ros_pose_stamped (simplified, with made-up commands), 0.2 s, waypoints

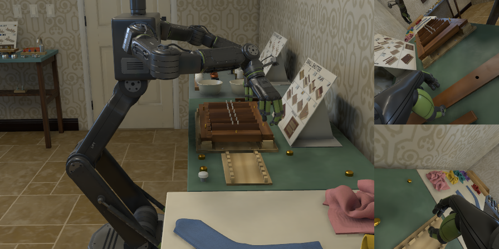R 484 -462 152, 0 0 -100, 50 -87 0, 32, tips 15 24 124, 24 70 125, 6 70 125, -10 40 67, -21 39 59. L 506 331 12, 0 -1 -100, 0 100 -1, 46, tips 15 -17 124, 23 -77 125, 6 -78 125, -10 -40 66, -22 -39 60. Base. Camera 245 -1896 588, -2 95 -30, 100 1 -2
right_pose: {position: {x: 0.4841, y: -0.4620, z: 0.1518}, orientation: {x: 0.966, y: 0.259, z: 0.000, w: 0.000}}
right_gripper: {position: 0.0317}
right_thumb: {thumb_x: 0.0151, thumb_y: 0.0235, thumb_z: 0.1241}
right_index: {index_x: 0.0239, index_y: 0.0703, index_z: 0.1252}
right_middle: {middle_x: 0.0060, middle_y: 0.0702, middle_z: 0.1249}
right_ring: {ring_x: -0.0097, ring_y: 0.0399, ring_z: 0.0666}
right_little: {little_x: -0.0209, little_y: 0.0390, little_z: 0.0592}
left_pose: {position: {x: 0.5059, y: 0.3309, z: 0.0119}, orientation: {x: -0.002, y: -1.000, z: 0.003, w: 0.001}}
left_gripper: {position: 0.0459}
left_thumb: {thumb_x: 0.0151, thumb_y: -0.0168, thumb_z: 0.1242}
left_index: {index_x: 0.0233, index_y: -0.0773, index_z: 0.1250}
left_middle: {middle_x: 0.0061, middle_y: -0.0779, middle_z: 0.1254}
left_ring: {ring_x: -0.0099, ring_y: -0.0403, ring_z: 0.0663}
left_little: {little_x: -0.0217, little_y: -0.0390, little_z: 0.0598}
base: {forward: 0.0000, left: 0.0000, turn_left: 0.000}

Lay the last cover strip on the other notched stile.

right_pose: {position: {x: 0.4839, y: -0.4619, z: 0.1519}, orientation: {x: 0.966, y: 0.258, z: 0.000, w: 0.000}}
right_gripper: {position: 0.0321}
right_thumb: {thumb_x: 0.0152, thumb_y: 0.0235, thumb_z: 0.1241}
right_index: {index_x: 0.0239, index_y: 0.0704, index_z: 0.1249}
right_middle: {middle_x: 0.0060, middle_y: 0.0704, middle_z: 0.1250}
right_ring: {ring_x: -0.0097, ring_y: 0.0400, ring_z: 0.0667}
right_little: {little_x: -0.0215, little_y: 0.0390, little_z: 0.0589}
left_pose: {position: {x: 0.5058, y: 0.3424, z: 0.0122}, orientation: {x: -0.001, y: -1.000, z: 0.004, w: 0.001}}
left_gripper: {position: 0.0462}
left_thumb: {thumb_x: 0.0153, thumb_y: -0.0166, thumb_z: 0.1242}
left_index: {index_x: 0.0233, index_y: -0.0765, index_z: 0.1250}
left_middle: {middle_x: 0.0060, middle_y: -0.0783, middle_z: 0.1253}
left_ring: {ring_x: -0.0099, ring_y: -0.0403, ring_z: 0.0664}
left_little: {little_x: -0.0215, little_y: -0.0391, little_z: 0.0598}
base: {forward: 0.0000, left: -0.0001, turn_left: 0.000}
